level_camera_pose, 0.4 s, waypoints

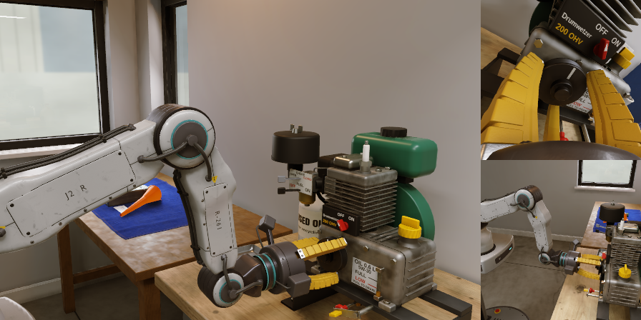R 181 349 787, 87 0 49, 33 -75 -58, 65. Camera 1346, 0 20 98, 100 0 0
R545587447587500549533425442065

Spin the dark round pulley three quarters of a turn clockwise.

R545587447587500549533426442080
